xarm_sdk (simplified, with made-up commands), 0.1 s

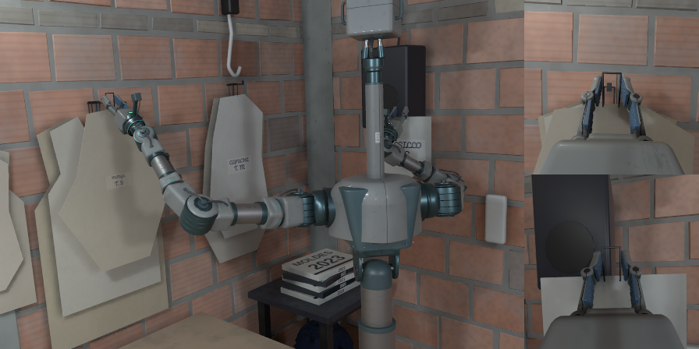R 453 -229 1651, 62 -54 57, -66 -75 0, 31. L 190 823 1754, 60 56 57, 69 -73 0, 31. Base. Camera -1569 441 1775, 98 -6 -17, -7 -100 -5
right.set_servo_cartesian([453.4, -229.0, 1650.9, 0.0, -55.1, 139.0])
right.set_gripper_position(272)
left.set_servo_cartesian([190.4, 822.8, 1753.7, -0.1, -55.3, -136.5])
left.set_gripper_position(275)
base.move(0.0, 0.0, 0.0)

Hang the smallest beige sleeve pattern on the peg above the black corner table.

right.set_servo_cartesian([453.5, -229.4, 1650.9, 0.1, -55.1, 138.9])
right.set_gripper_position(0)
left.set_servo_cartesian([189.0, 780.1, 1755.9, -1.2, -55.1, -136.1])
left.set_gripper_position(0)
base.move(0.0, -0.1, 0.0)
